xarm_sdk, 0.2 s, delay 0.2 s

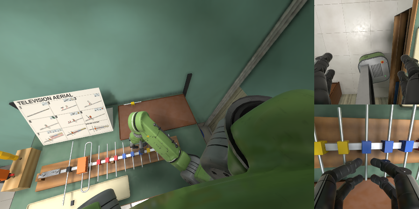R 335 -30 74, 2 12 -99, 18 98 13, 14, tips 19 -15 147, 18 15 146, -18 15 146, -18 -15 146. L 19 541 134, 0 0 -100, 96 -28 0, 126, tips 18 74 147, 18 -74 147, -18 -74 147, -18 74 147. Base. Head -25 55. Camera 96 -29 767, 52 -24 -82, -42 -91 0
right.set_servo_cartesian([334.7, -29.7, 74.2, 172.8, -0.3, 169.6])
right.set_gripper_position(96)
right.move_thumb(18.9, -15.0, 146.7)
right.move_index(18.4, 15.3, 146.3)
right.move_middle(-18.4, 15.0, 146.2)
right.move_ring(-18.4, -15.1, 146.5)
left.set_servo_cartesian([19.0, 541.1, 134.3, -179.9, -0.2, 73.7])
left.set_gripper_position(850)
left.move_thumb(18.4, 74.0, 146.6)
left.move_index(18.4, -74.1, 146.5)
left.move_middle(-18.4, -74.1, 146.5)
left.move_ring(-18.4, 74.1, 146.5)
base.move(0.0, 0.0, 0.0)
head.move(-25.0, 55.1)

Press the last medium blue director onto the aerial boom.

right.set_servo_cartesian([326.0, -27.2, 77.0, 175.2, 4.4, 168.8])
right.set_gripper_position(0)
right.move_thumb(18.9, -6.0, 146.8)
right.move_index(18.4, 8.4, 146.3)
right.move_middle(-18.4, 8.2, 146.3)
right.move_ring(-18.4, -6.5, 146.6)
left.set_servo_cartesian([18.9, 541.1, 134.3, -179.9, -0.1, 73.7])
base.move(0.0, -0.1, 0.0)
